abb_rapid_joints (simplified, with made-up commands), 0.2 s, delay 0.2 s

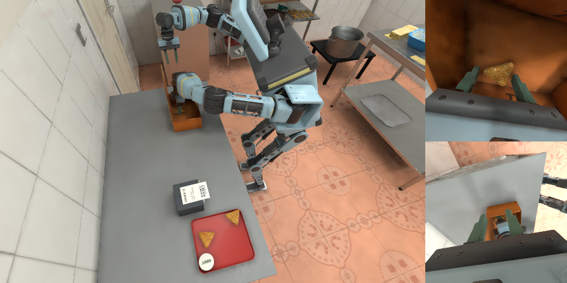R joints 139 40 -101 74 117 -93 -62, 577 -256 220, -3 21 -98, -99 -12 0, 40. L joints 123 -7 -109 62 95 -73 75, 573 -72 24, 18 2 -98, -10 99 0, 69. Torso joints 415. Base. Camera 476 850 911, -7 -59 -81, -99 12 -1
T_ROB_R: MoveAbsJ [138.7,40.1,-101.0,74.2,116.8,-93.2,-62.2], v10, fine, tool0;
T_ROB_R: g_MoveTo 40.2;
T_ROB_L: MoveAbsJ [122.6,-6.5,-109.3,62.5,95.5,-72.6,74.5], v10, fine, tool0;
T_ROB_L: g_MoveTo 69.1;
Set_torso [415.3];
Set_base [0.0,0.0,0.0];

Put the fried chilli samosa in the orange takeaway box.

T_ROB_R: MoveAbsJ [138.7,39.9,-101.0,74.1,116.7,-93.1,-62.1], v10, fine, tool0;
T_ROB_L: MoveAbsJ [130.6,-2.1,-105.0,67.1,100.0,-78.9,73.3], v300, fine, tool0;
